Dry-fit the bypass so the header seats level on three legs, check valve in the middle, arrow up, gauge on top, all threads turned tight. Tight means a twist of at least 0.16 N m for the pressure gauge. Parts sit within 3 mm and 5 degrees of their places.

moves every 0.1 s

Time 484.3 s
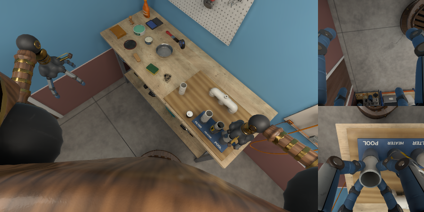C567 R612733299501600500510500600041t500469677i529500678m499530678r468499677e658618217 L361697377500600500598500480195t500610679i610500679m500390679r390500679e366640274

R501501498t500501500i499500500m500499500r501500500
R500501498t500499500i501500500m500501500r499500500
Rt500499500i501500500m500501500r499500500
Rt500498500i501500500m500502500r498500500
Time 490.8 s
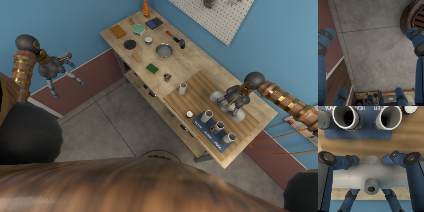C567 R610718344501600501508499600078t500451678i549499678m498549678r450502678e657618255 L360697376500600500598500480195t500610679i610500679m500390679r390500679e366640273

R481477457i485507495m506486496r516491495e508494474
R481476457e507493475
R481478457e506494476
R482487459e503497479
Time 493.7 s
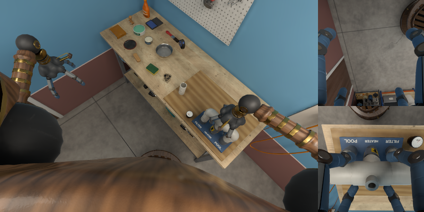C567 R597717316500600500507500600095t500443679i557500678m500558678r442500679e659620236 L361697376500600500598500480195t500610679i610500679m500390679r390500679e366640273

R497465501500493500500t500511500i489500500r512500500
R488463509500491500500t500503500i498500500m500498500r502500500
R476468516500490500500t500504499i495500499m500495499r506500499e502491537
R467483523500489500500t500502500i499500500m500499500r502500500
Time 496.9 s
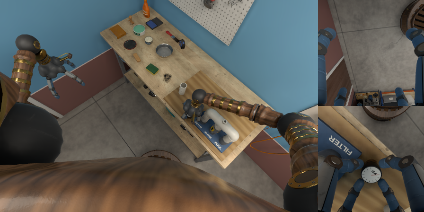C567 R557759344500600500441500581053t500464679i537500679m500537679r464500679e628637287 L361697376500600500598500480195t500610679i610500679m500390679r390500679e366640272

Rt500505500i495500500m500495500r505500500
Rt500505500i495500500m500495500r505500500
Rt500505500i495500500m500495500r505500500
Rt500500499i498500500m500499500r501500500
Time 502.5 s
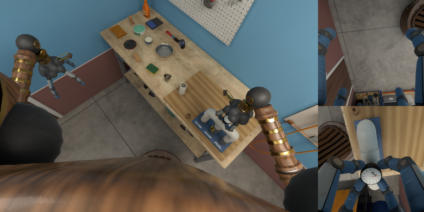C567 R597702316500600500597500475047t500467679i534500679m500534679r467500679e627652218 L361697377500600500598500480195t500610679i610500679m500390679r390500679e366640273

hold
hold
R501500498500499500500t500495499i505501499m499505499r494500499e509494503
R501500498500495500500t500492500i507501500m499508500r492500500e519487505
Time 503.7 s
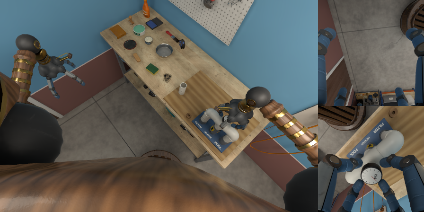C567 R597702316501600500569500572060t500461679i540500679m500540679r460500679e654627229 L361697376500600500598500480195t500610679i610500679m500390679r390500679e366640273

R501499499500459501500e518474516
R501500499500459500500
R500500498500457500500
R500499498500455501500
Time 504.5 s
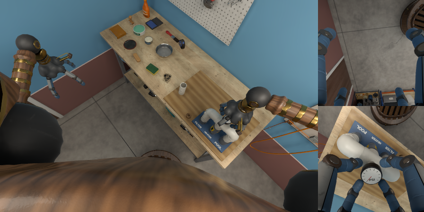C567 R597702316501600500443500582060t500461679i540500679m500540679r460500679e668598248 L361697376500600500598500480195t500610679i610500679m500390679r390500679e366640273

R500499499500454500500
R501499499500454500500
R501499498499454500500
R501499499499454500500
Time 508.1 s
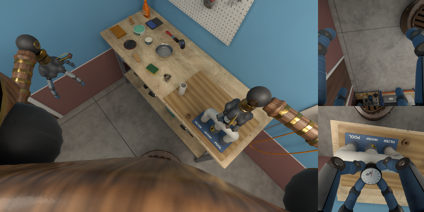C567 R597702316500600500507500600043t500470678i531500679m500532678r468500678e661616235 L361697376500600500598500480195t500610679i610500679m500390679r390500679e366640273

R501500499500549499500
R501500499501549500500
R501500499501548499500
R501500498500548499500
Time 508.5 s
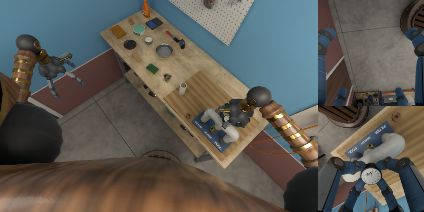C567 R597702316500600500566500575043t500470678i531499679m500532678r468500678e649633226 L361697376500600500598500480195t500610679i610500679m500390679r390500679e366640273

R501500498500548500500
R501500499500548500500
R501500498500548499500
R501500498500549499500i485502493m499486494e460531493
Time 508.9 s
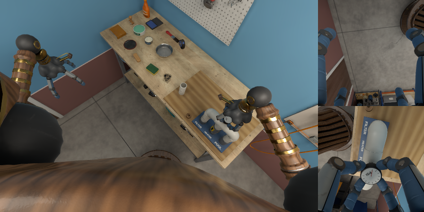C567 R597703316499600500600501501043t500469678i531499679m500532678r468500678e632648219 L361697376500600500598500480195t500610679i610500679m500390679r390500679e366640273

R501500498500549499500
R501500498500548499500t500506498i491501496m499492497r508500497e461525497
R501500498500547499500t500501500i498500500m500499500r501500500e476514500
R501500498500540500500t500499500i501500500m500501500r499500500e492504502
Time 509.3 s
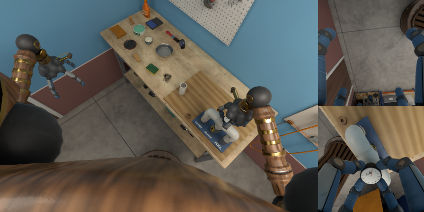C567 R597702316500600500576500435045t500468679i532499679m500533679r467500679e617658217 L361697376500600500598500480195t500610679i610500679m500390679r390500679e367640273

R501500499500522500500t500499500i501500500m500502500r499500500
Rt500498499i502500499m500502499r498500499
Rt500498500i502500500m500503500r498500500
Rt500493500i507501500m500505500r494500500
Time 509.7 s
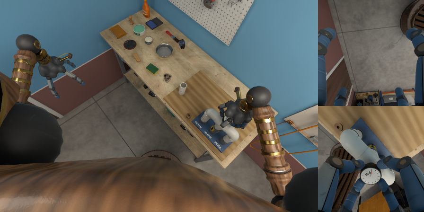C567 R597702317500600500567500426050t500466679i534499679m500536678r465500678e616658217 L361697377500600500598500480195t500610679i610500679m500390679r390500679e366640273

Rt500494500
Rt500496500r497500500
R501500498500497500500
R501500498500480500500
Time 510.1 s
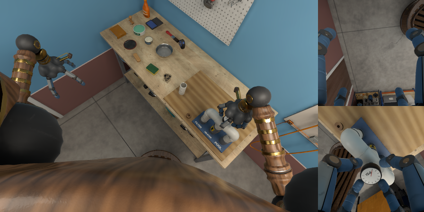C567 R597702316500600500569500427059t500460679i540500679m500539678r461500678e616658217 L361697377500600500598500480195t500610679i610500679m500390679r390500679e366640273

R501500498500462500500e539477505
R502500498500454500500
R502499499500452501500
R501499499500452501500
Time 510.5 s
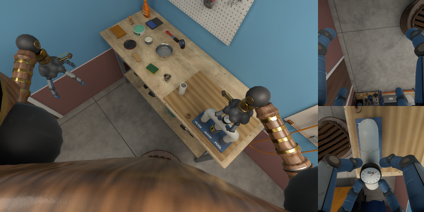C567 R597702317501600500600499493059t500460679i540500679m500539678r461500678e634647220 L361697377500600500598500480195t500610679i610500679m500390679r390500679e366640273

R500499499500453501500
R500500499500453501500
R501500499500453501500e535463517
R501499498500453501500
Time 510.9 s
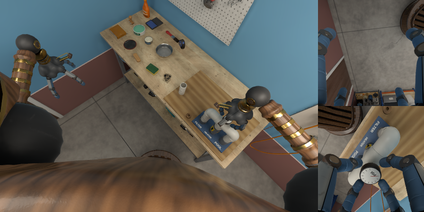C567 R597703317501600500579499561059t500460679i540500679m500539679r461500678e650631227 L361697376500600500598500480195t500610679i610500679m500390679r390500679e366640273

R501499498500453501500
R501499499500453501500
R501499499500453501500e524461524
R500500498500453501500
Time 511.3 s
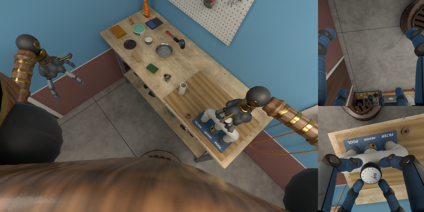C567 R597702316500600500518500598059t500460679i540500679m500539679r461500678e662614237 L361696376500600500598500480195t500610679i610500679m500390679r390500679e366640273

R501500499500453500500
R501499499500453500500
R500499499500453501500
R500499498500452501500e509461530
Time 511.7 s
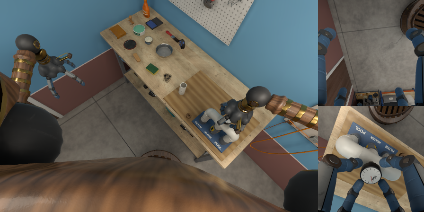C567 R597702316500600500448500586059t500460679i540500679m500539679r461500678e668598248 L361696376500600500598500480195t500610679i610500679m500390679r390500679e366640273

R501499498500452500500
R501499499500453500500
R500500499500453500500
R500499499500453500500
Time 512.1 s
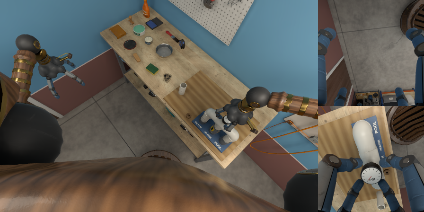C567 R597703316501600500407500538059t500460679i540500679m500539679r461500678e670582261 L360697376500600500598500480195t500610679i610500679m500390679r390500679e366640273

R501499499500453500500
R501499498499453500500
R501499498499453500500e491466535
R500499499500453500500
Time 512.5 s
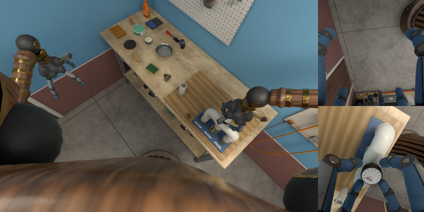C567 R597702316501600500409501458059t500460679i540500679m500539679r461500678e668567275 L360697376500600500598500480195t500610679i610500679m500390679r390500679e366640273

R500499499500453500500
R500499498500453500500
R500499498500453500500t500503500i497500500m500498500r502500500e479467538
R501499499499453500500t500505500i495500500m500496500r504500500e479473534
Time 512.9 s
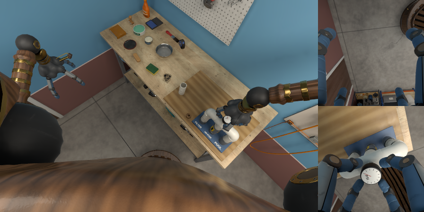C567 R597702316501600501460501408057t500462679i539500679m500538679r462500678e661554290 L360697376500600500598500480195t500610679i610500679m500390679r390500679e366640273

R501499499499456500500t500505500i495500500e488486518
R500500498500473501500t500505500i495500500m500496500r504500500
R501500498t500505500i495500500m500496500r504500500
R502500498500499500500t500505500i495500500m500496500r504500500
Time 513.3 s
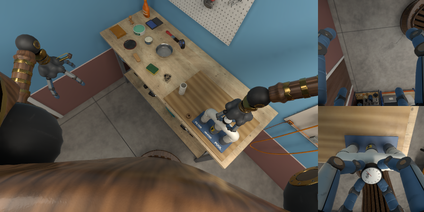C567 R597702316500600500493500400046t500468679i533500679m500534679r466500678e658550294 L361697376500600500598500480195t500610679i610500679m500390679r390500679e366640272

R501500498500504500500t500502500i499500499m500501500r504500500
R501500499500521500500i497500499m500499499r501500500
R501500499500539500500t500505497i492501496m500493497r506500497
R501500498500547500500t500509496i486501494m500486495r511500495
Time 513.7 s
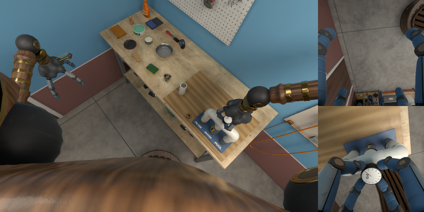C568 R597702316500600500454500411045t500470679i532500679m500534678r468500678e662555288 L361697376500600500598500480195t500610679i610500679m500390679r390500679e366640272

R501500498500549500500t500510495i484501493m500484493r514499493
R501500498501549500500m500485494
R500500499501548500500
R500499499500548500500r513500494
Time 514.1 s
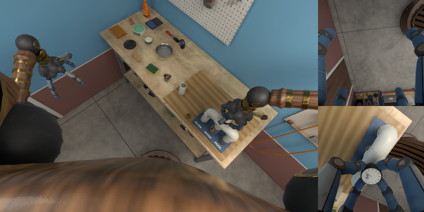C567 R597702316500600500410500457043t500470678i531500678m500533678r468500678e668569273 L360696376500600500598500480195t500610679i610500679m500390679r390500679e366640273

R500500499500549500500
R500500499501549500500
R500499499501548500500
R500500499500548500500
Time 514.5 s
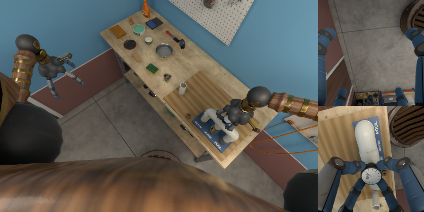C567 R597702316500600500405500530043t500470678i531499678m500533678r468500678e670585258 L360697376500600500598500480195t500610679i610500679m500390679r390500679e366640273

R500500499500548499500
R500500499500548499500
R500500499501548500500
R500500499501549500500
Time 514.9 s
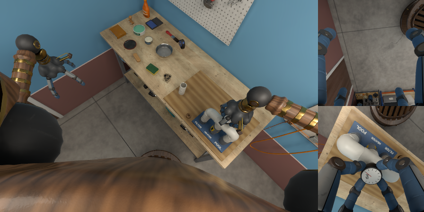C567 R597703316500600500458500591043t500470678i531499678m500533678r468500678e667602245 L361697376500600500598500480195t500610679i610500679m500390679r390500679e366640273

R500500500500549499500e485538477
R500500499500548499500i486502494m499486494r513499494
R501500499501548499500
R501500499500548500500
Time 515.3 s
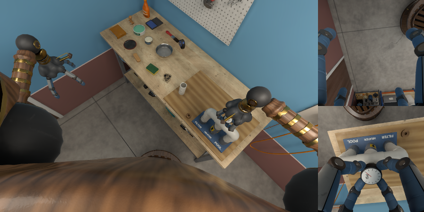C567 R597703316500600500531500595043t500470678i531500678m500533678r468500678e659619233 L361697376500600500598500480195t500610679i610500679m500390679r390500679e366640273

R501500499500548500500
R500500499500548499500e472536483
R500500499500549499500
R501500499500549499500
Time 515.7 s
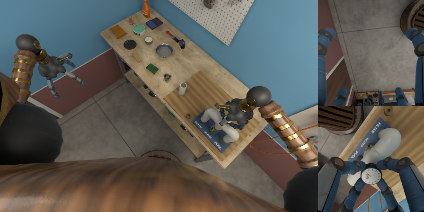C567 R597703317499600500587501548043t500470678i531500678m499533678r468500678e646636224 L361697376500600500598500480195t500610679i610500679m500390679r390500679e366640273

R501500499501548499500
R501500498500548499500
R501500498500548499500
R501500498500548499500
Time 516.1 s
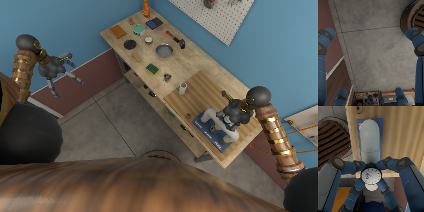C567 R597703317500600500597500477043t500470678i531500678m499533678r468499678e628651218 L361697376500600500598500480195t500610679i610500679m500390679r390500679e366640273

R501500498500548500500t500507497i489502496m500489496r510500496e460526497
R501500498500547500500t500503499i496501499m500496499r503500499e474516500
R501500498500544499500t500499500i501500500m500501500r499500500e490506502
R501500498500528499500i501500500m500501500r499500500e499501502
